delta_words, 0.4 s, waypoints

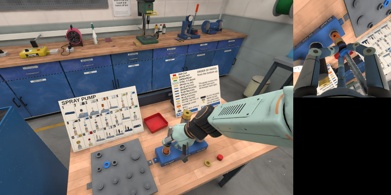R 107 523 338, -34 89 30, -68 -45 58, 27, tips 0 -18 144, 22 9 146, -21 8 146. Base. Camera 669, 0 62 78, 100 0 0

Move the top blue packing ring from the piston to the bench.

R up 9 away 1 tipaway 0 close 14t500500500i492500498m508499498 B500500500
